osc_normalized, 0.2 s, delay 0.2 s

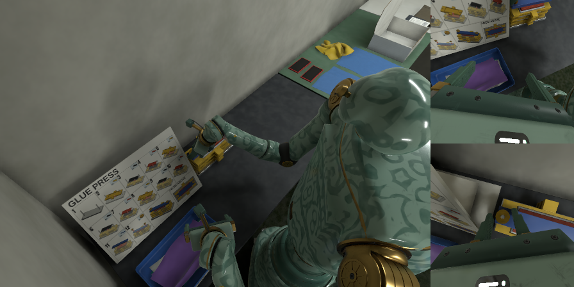R 540 -204 112, 50 -3 -87, -5 -100 0, 40. L 400 110 213, 27 -57 -78, -90 -44 1, 110. Base. Camera 315 383 992, 13 -59 -80, -98 -21 0

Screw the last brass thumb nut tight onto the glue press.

[0.002, -0.004, 0.004, -0.004, 0.000, 0.237, 0.27, 0.000, 0.000, 0.000, 0.000, 0.000, 0.000, -1.00, 0.000, 0.000, 0.000]
